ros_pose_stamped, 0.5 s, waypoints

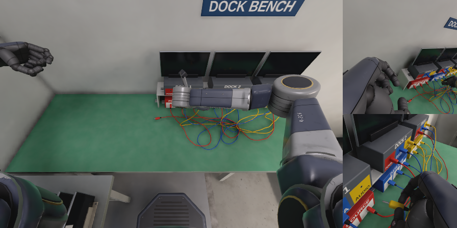R 561 -126 966, 46 8 -88, 18 -98 0, 2, tips 18 35 106, 18 58 108, 7 45 63, -10 43 56, -22 42 51. L 479 386 1227, -16 -82 -56, -98 19 0, 12, tips 18 -28 107, 17 -66 108, 6 -43 74, -10 -40 66, -21 -39 59. Base. Head 0 54. Camera 107 2 1495, 59 0 -81, 0 -100 0
right_pose: {position: {x: 0.5607, y: -0.1260, z: 0.9664}, orientation: {x: -0.966, y: -0.088, z: -0.240, w: 0.021}}
right_gripper: {position: 0.0015}
right_thumb: {thumb_x: 0.0178, thumb_y: 0.0349, thumb_z: 0.1062}
right_index: {index_x: 0.0185, index_y: 0.0576, index_z: 0.1082}
right_middle: {middle_x: 0.0067, middle_y: 0.0452, middle_z: 0.0626}
right_ring: {ring_x: -0.0099, ring_y: 0.0430, ring_z: 0.0558}
right_little: {little_x: -0.0216, little_y: 0.0415, little_z: 0.0507}
left_pose: {position: {x: 0.4787, y: 0.3860, z: 1.2268}, orientation: {x: 0.563, y: -0.679, z: 0.298, w: 0.364}}
left_gripper: {position: 0.0117}
left_thumb: {thumb_x: 0.0177, thumb_y: -0.0279, thumb_z: 0.1068}
left_index: {index_x: 0.0174, index_y: -0.0658, index_z: 0.1078}
left_middle: {middle_x: 0.0063, middle_y: -0.0435, middle_z: 0.0740}
left_ring: {ring_x: -0.0102, ring_y: -0.0397, ring_z: 0.0658}
left_little: {little_x: -0.0215, little_y: -0.0391, little_z: 0.0594}
base: {forward: 0.0000, left: 0.0000, turn_left: 0.000}
head: {pan: 0.002, tilt: 0.942}

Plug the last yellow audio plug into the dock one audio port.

right_pose: {position: {x: 0.6083, y: -0.1323, z: 0.9484}, orientation: {x: -0.970, y: 0.015, z: -0.242, w: -0.009}}
right_gripper: {position: 0.0000}
right_thumb: {thumb_x: 0.0186, thumb_y: 0.0466, thumb_z: 0.1003}
right_index: {index_x: 0.0206, index_y: 0.0462, index_z: 0.1013}
right_middle: {middle_x: 0.0068, middle_y: 0.0448, middle_z: 0.0628}
right_ring: {ring_x: -0.0102, ring_y: 0.0424, ring_z: 0.0561}
right_little: {little_x: -0.0213, little_y: 0.0415, little_z: 0.0507}
left_pose: {position: {x: 0.4791, y: 0.3864, z: 1.2265}, orientation: {x: 0.563, y: -0.680, z: 0.298, w: 0.364}}
left_thumb: {thumb_x: 0.0177, thumb_y: -0.0280, thumb_z: 0.1073}
left_index: {index_x: 0.0179, index_y: -0.0661, index_z: 0.1078}
left_middle: {middle_x: 0.0063, middle_y: -0.0436, middle_z: 0.0743}
left_ring: {ring_x: -0.0104, ring_y: -0.0398, ring_z: 0.0660}
left_little: {little_x: -0.0210, little_y: -0.0396, little_z: 0.0585}
base: {forward: 0.0003, left: 0.0000, turn_left: 0.000}
head: {pan: -0.001, tilt: 0.940}
